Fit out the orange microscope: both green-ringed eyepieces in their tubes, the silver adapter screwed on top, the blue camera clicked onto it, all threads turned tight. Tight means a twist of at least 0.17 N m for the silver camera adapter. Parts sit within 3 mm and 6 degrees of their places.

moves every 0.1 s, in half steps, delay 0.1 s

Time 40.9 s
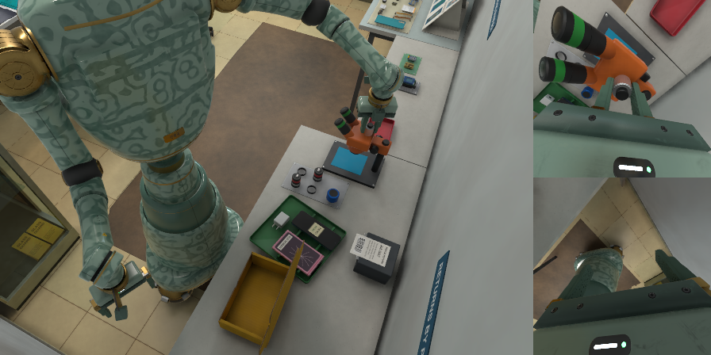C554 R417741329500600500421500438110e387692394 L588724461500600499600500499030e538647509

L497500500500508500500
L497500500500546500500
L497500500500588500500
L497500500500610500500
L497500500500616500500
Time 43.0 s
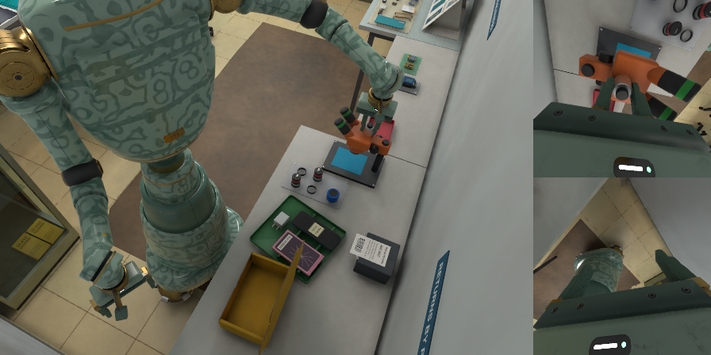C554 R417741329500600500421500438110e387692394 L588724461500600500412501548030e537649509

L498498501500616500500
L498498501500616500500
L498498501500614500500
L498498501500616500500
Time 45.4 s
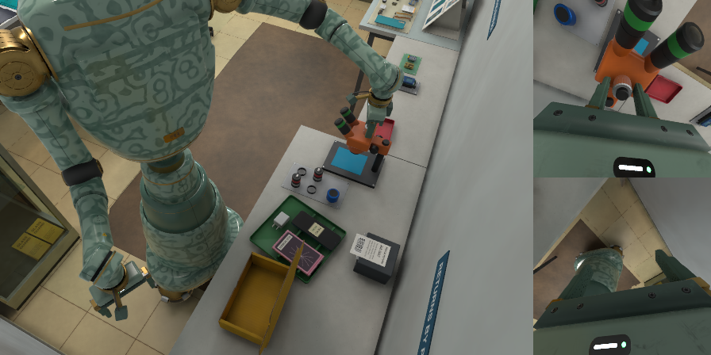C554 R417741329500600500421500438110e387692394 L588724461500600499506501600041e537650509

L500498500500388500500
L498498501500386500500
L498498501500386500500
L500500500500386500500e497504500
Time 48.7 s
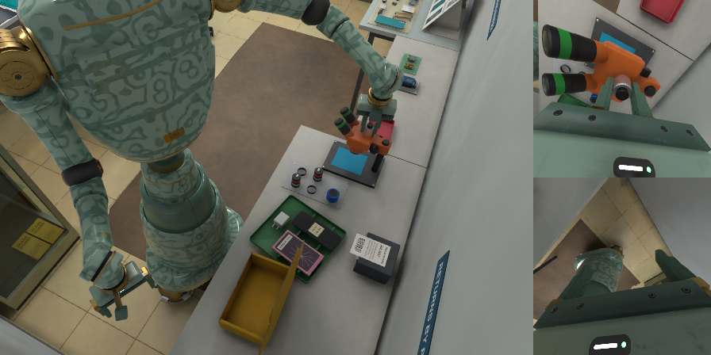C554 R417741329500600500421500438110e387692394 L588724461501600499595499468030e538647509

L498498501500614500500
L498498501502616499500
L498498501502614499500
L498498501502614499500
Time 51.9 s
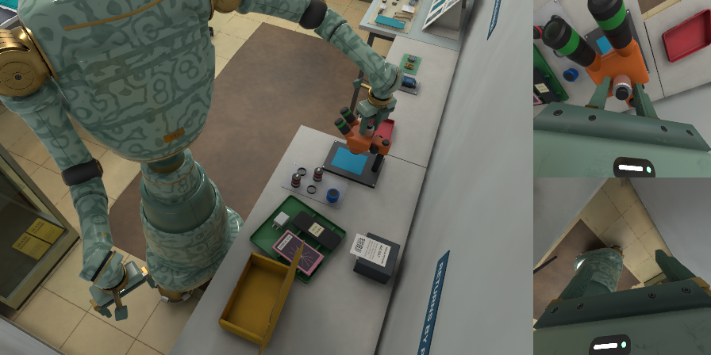C554 R417741329500600500421500438110e387692394 L588724461501600500589499545041e536650509

L500500500498414501500
L500500500498392501500
L500500500500388500500e499504498
L498500501500386500500
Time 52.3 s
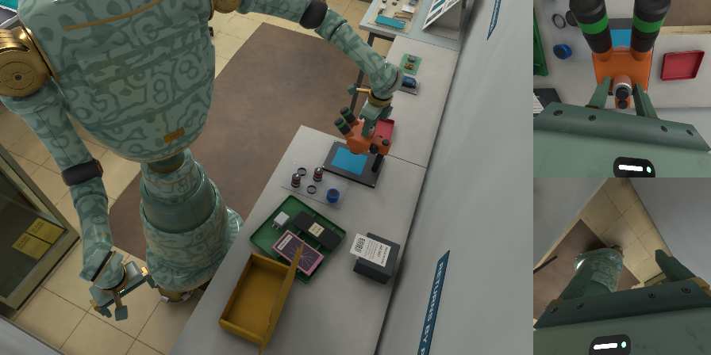C554 R417741329500600500421500438110e387692394 L588724461500600499555501583041e537650509

L498500501500386500500
L500500500500386500500
L500500500500386500500
L500498500500388500500
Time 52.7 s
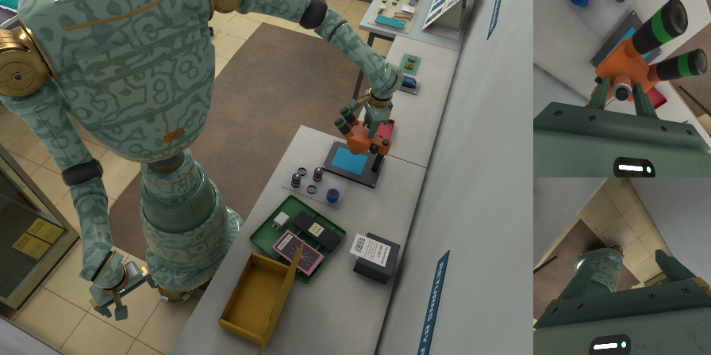C554 R417741329500600500421500438110e387692394 L588724461501600499476501597041e537650509

L500498500500388500500
L500498500500386500500
L500500500500386500500
L500500500500386500500e497504500
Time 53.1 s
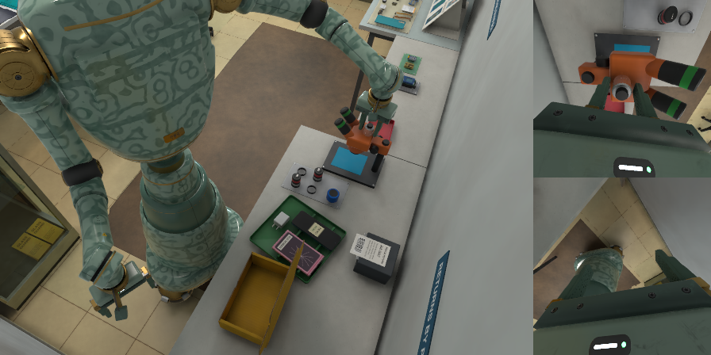C554 R417741329500600500421500438110e387692394 L588724461501600500413501549041e537649509

L498500501498386501500
L498498501498386501500
L500498500500388500500
L499500498500386500500
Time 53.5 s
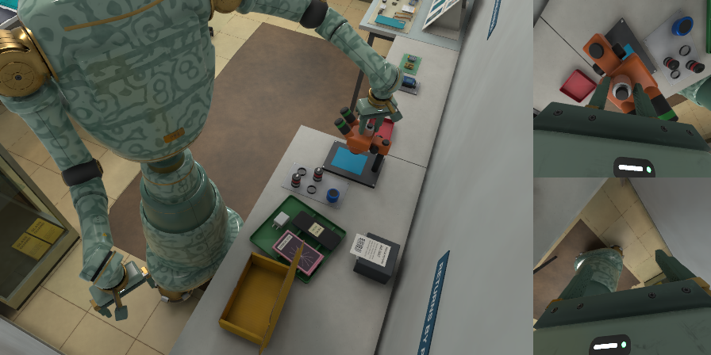C554 R417741329500600500421500438110e387692394 L588724461500600499405500469041e537649509

L499500498500386500500
L500498500500386500500
L498498501500386500500
L498500501500386500500
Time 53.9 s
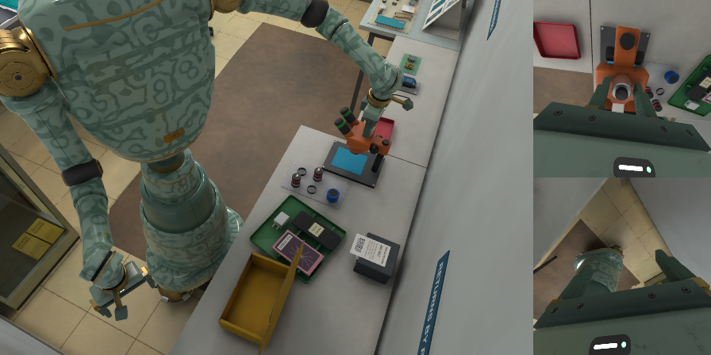C554 R417741329500600500421500438110e387692394 L588724461501600500458500409041e537648509

L498500501500386500500
L500498500500386500500
L500498500499386498500e498502501
L500498500499386498500
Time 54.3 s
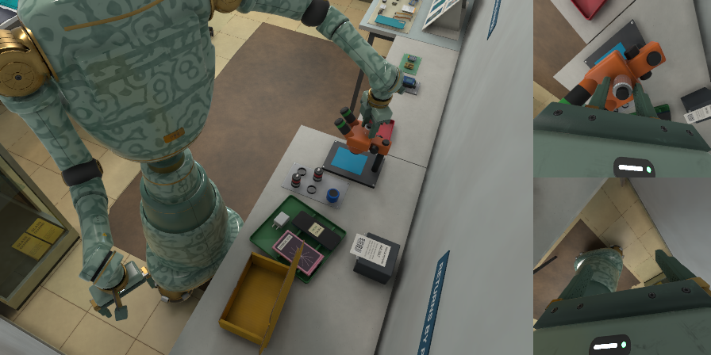C554 R417741329500600500421500438110e387692394 L588724461500600500538500407041e538648509

L498500501498386501500
L500500500498388501500
L500500500500394500500
L500498500500432500500
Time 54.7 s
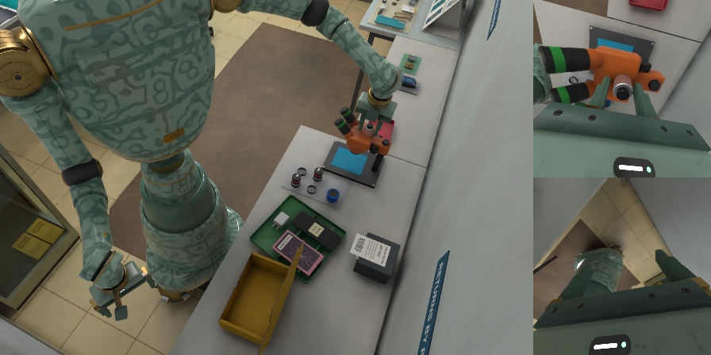C554 R417741329500600500421500438110e387692394 L588724461500600499594500466041e538648509

L500498500500472500500
hold
L500500500500500500460
hold
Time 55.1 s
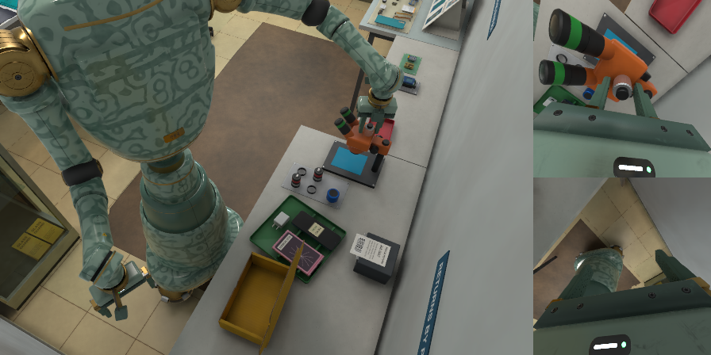C554 R417741329500600500421500438110e387692394 L588724461500600499600500495041e538647509

hold
hold
L498498501500508500500
L498498501500544500500
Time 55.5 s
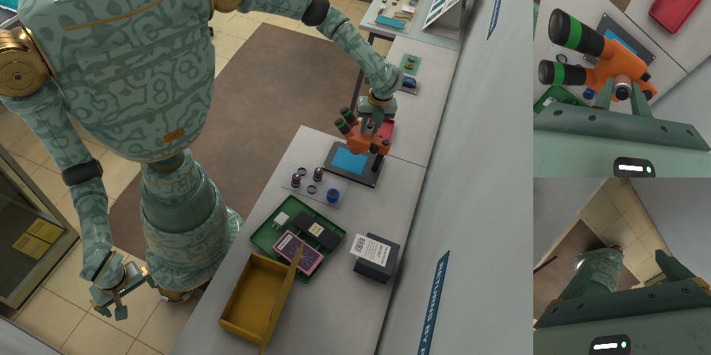C554 R417741329500600500421500438110e387692394 L588724461500600499600500495030e538647509

L498498501500584500500
L498498501500604500500
L500498500500608500500
L500498500500608500500
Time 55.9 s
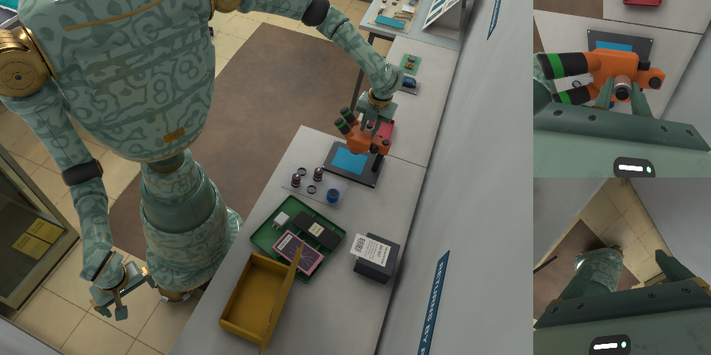C554 R417741329500600500421500438110e387692394 L588724461500600499580500440030e538647509

L500498500499608498500
L498498501499608498500
L498498501500610500500
L500498500500608500500
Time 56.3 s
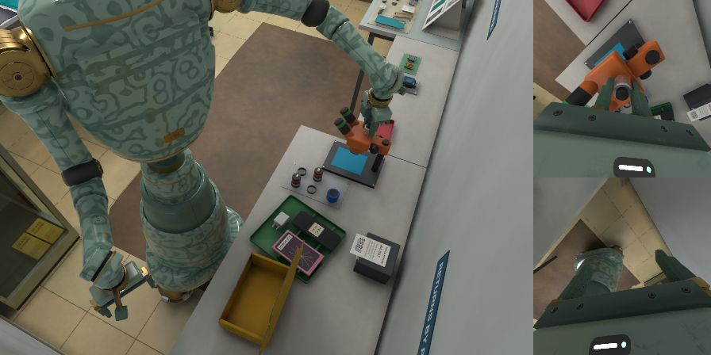C554 R417741329500600500421500438110e387692394 L588724461500600500514500401030e538648509

L499498498499602498500
L499498498500566500500
L498498501500526500500
hold
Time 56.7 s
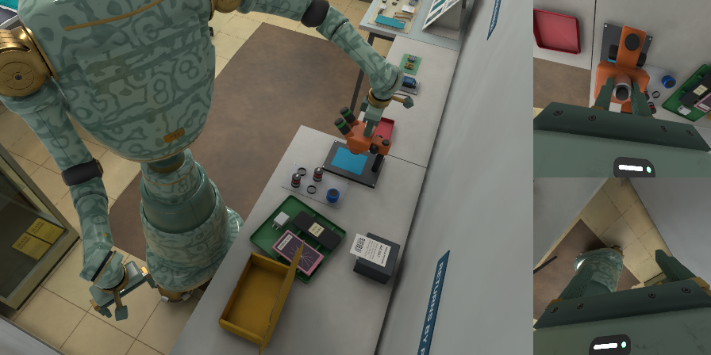C554 R417741329500600500421500438110e387692394 L588724461500600500458500409030e538648509

hold
hold
hold
L499498498500544500500
L499498498500588500500e494508499
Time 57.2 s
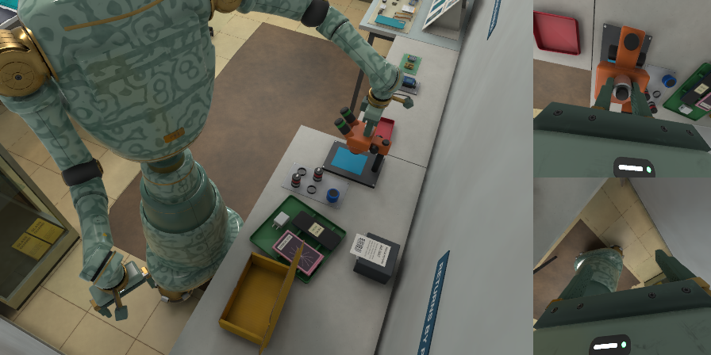C554 R417741329500600500421500438110e387692394 L588724461500600500455500411030e538648509

L497498500500606500500
L498498501500608500500
L498498501500610500500
L500498500500616500500
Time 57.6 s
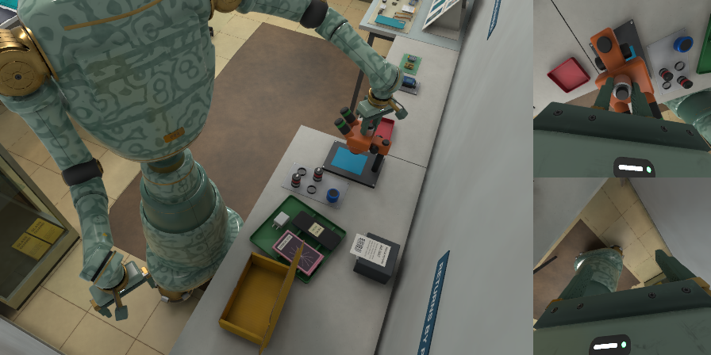C554 R417741329500600500421500438110e387692394 L588724461500600499407500463031e537649509

L499498498500620500500
L499498498500618500500
L497498500500618500500
L498498501500610500500
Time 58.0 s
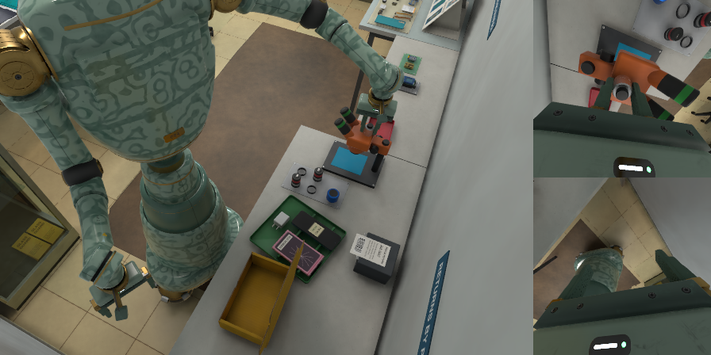C554 R417741329500600500421500438110e387692394 L588724461500600499408501540031e537649509

L498498501500574500500
hold
L497498500500514500500
hold
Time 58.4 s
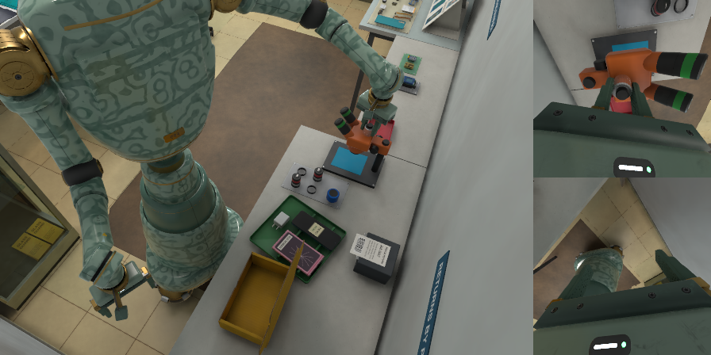C554 R417741329500600500421500438110e387692394 L588724461500600499430501571030e537649509

hold
L497498500500510500512
hold
hold
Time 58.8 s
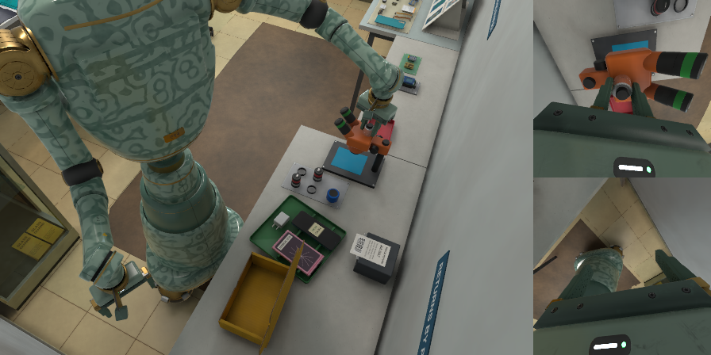C554 R417741329500600500421500438110e387692394 L588724461500600500431501572042e537649509

hold
hold
hold
L500476500
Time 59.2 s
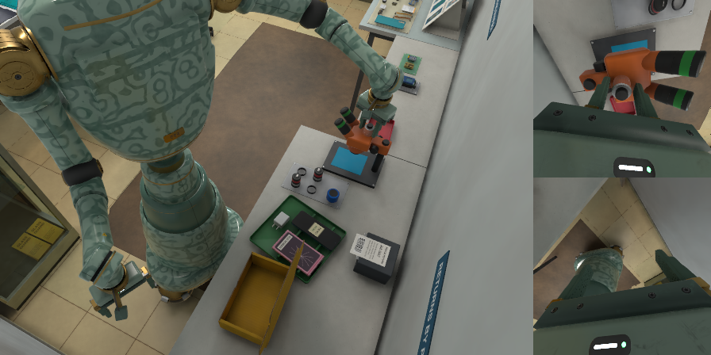C554 R417741329500600500421500438110e387692394 L588724461500600499433501574042e537649509

L498452497
L486442483500498500500
L472454464500496500511
L458488444500496500500
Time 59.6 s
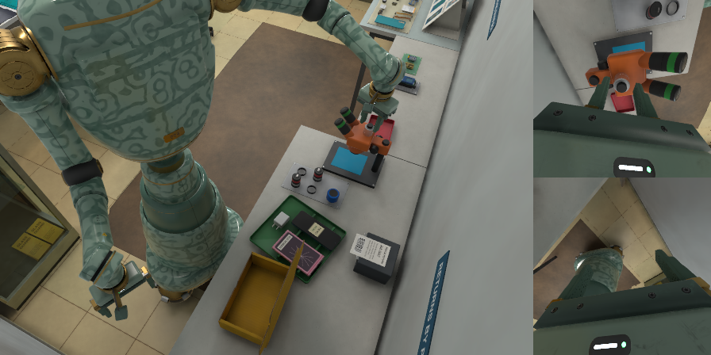C554 R417741329500600500421500438110e387692394 L586715458501600500432501574042e538645511

L448524431500496500500
L446550428500496500500
L448558431500496500500e484564454
L451564434498496501500
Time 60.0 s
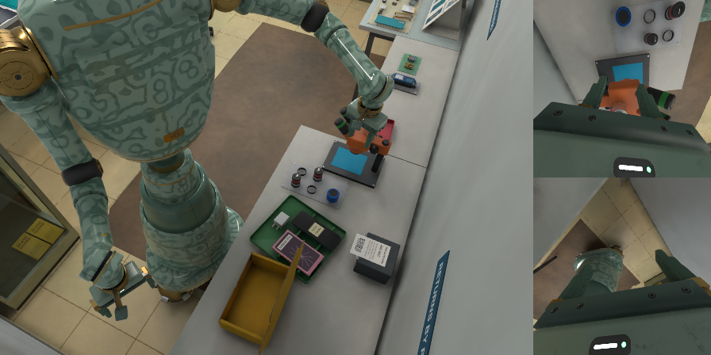C554 R417741329500600500421500438110e387692394 L576721444501600500430501572053e538650506

L453570438498496501500
L459572441499496498500
L460576443499496498500
L466578450500496500500
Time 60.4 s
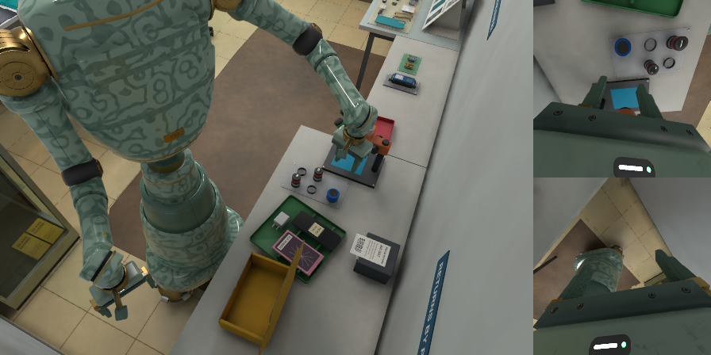C554 R417741329500600500421500438110e387692394 L567735431501600499428501570053e533663495

L471576460500496500500
L479564473
L490546485499498498500
L496526495499498498500
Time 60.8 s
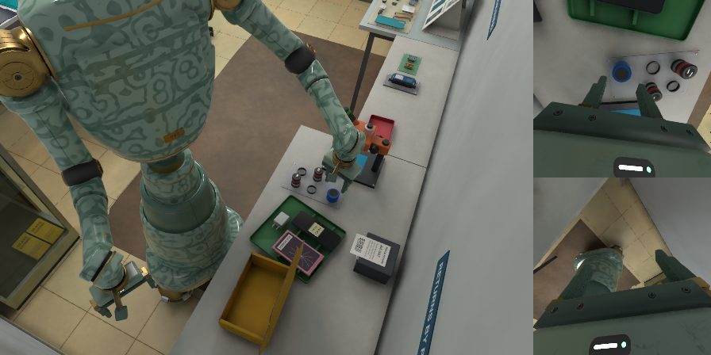C554 R417741329500600500421500438110e387692394 L562750423500600500427500568053e528671484

hold
hold
hold
hold
hold
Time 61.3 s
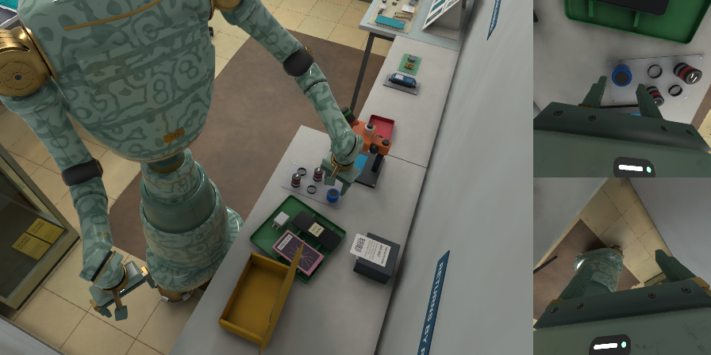C554 R417741329500600500421500438110e387692394 L561752423501600499426501567053e527672483

L502516499
L502534499
L500544500
L500542500
L500538500500500500500
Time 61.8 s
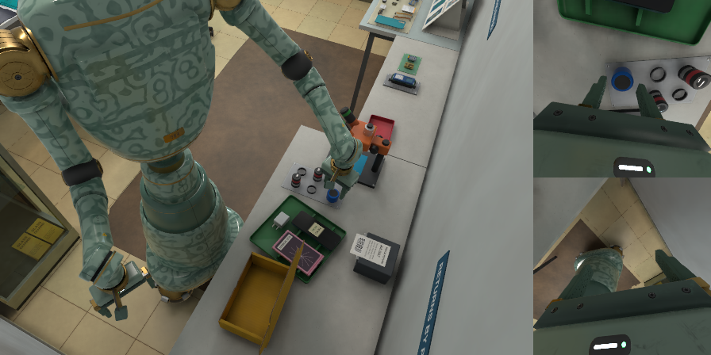C554 R417741329500600500421500438110e387692394 L562758423501600499426501567053e526674480

L500530500
L500524500
L500516500
L500508500
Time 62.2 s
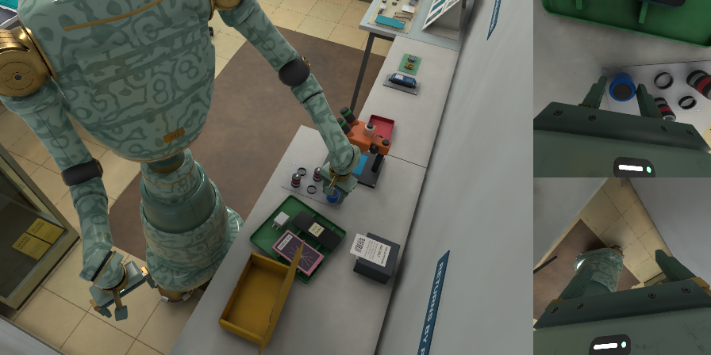C554 R417741329500600500421500438110e387692394 L562765423500600500426501567053e524675475

hold
hold
L500498500500500500460
L500500503500500500460
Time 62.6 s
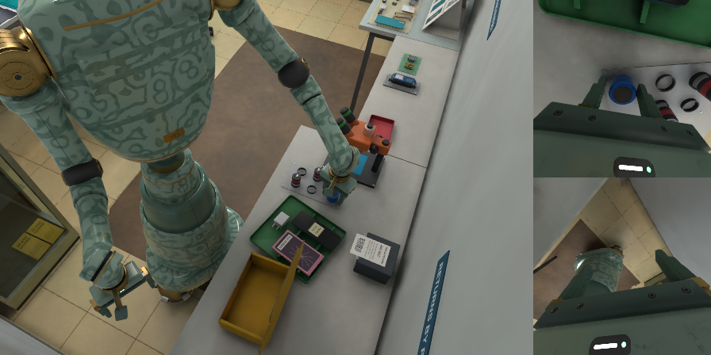C554 R417741329500600500421500438110e387692394 L562766423500600499426501567053e524676474

L501500502500500500461
hold
hold
hold
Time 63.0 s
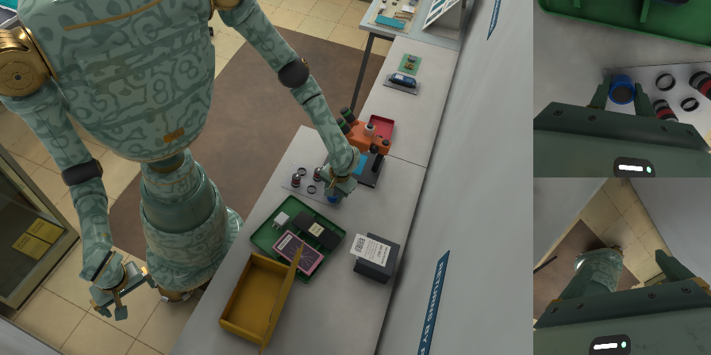C554 R417741329500600500421500438110e387692394 L562766423500600500426501567039e524676474

L500472500
L498442501
L506416511
L515402522
L526396536
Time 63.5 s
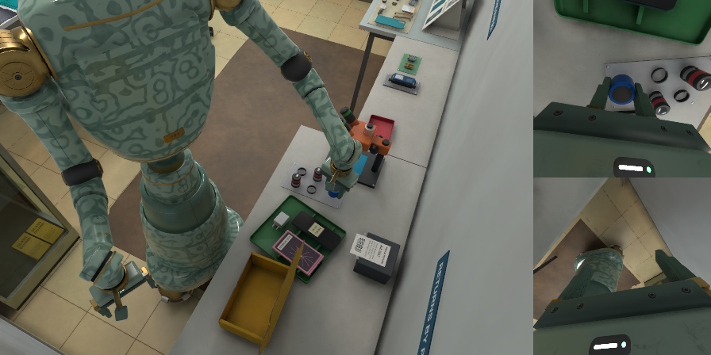C554 R417741329500600500421500438110e387692394 L562756424501600499426501567039e526673481

L533400548
L538406554
L541408559
L541410559
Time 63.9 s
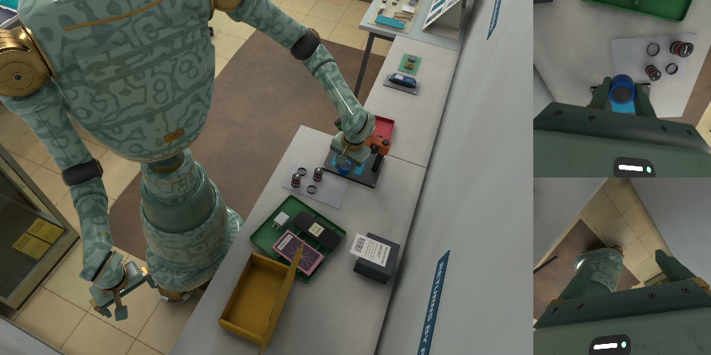C554 R417741329500600500421500438110e387692394 L569736433501600499426501567039e533664494

L543410561
L545412564
L546414565
L546420565
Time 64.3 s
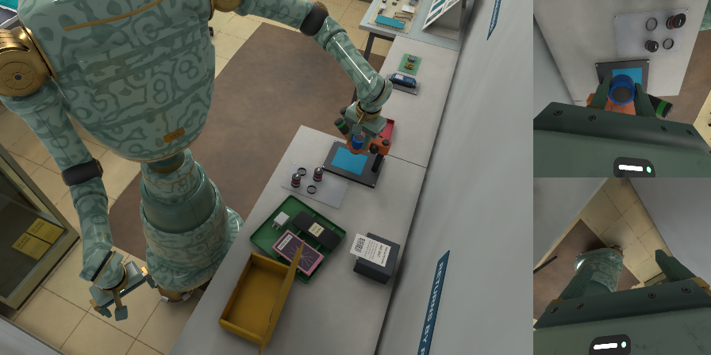C554 R417741329500600500421500438110e387692394 L577718445501600499426501567039e538650506

L547430562
L538460551
L527490537
L513502520e497504502
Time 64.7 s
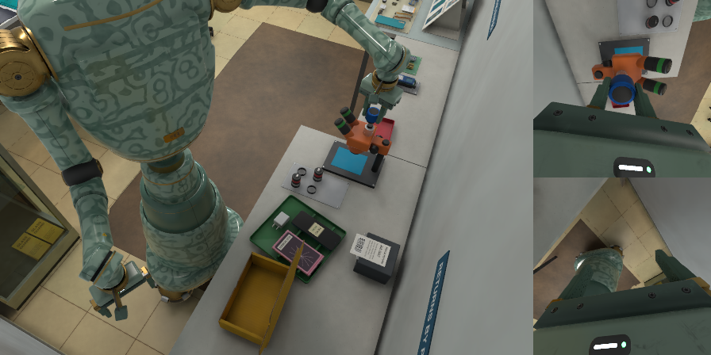C554 R417741329500600500421500438110e387692394 L586704458500600499426501567039e540638513

L503500508502500499500e497504502
hold
hold
L500518500
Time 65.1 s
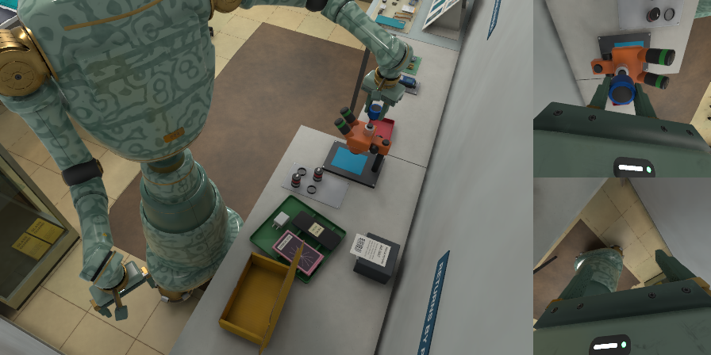C554 R417741329500600500421500438110e387692394 L588705460501600500426501567039e539638514

L500538500
L498540501
L498530501
L500522500
